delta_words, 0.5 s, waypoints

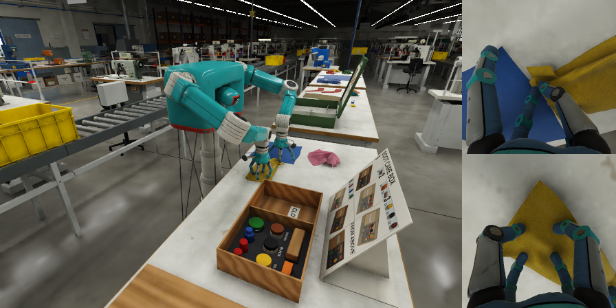R 142 601 1018, 1 100 1, 44 -1 90, 55, tips 0 -34 123, 35 0 123, 0 35 123, -35 0 123. L 264 588 1165, 1 100 0, -19 0 -98, 0, tips 0 7 126, 75 0 122, 0 -5 127, -76 0 122. Base. Camera 616, 0 43 90, 100 1 0

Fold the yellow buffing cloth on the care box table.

R down 1 tipaway 0 open 1t500500500i500500500m500500500r500500500 L left 2 down 10 near 4t500478487i500500500m500527483r500500500 B500500500
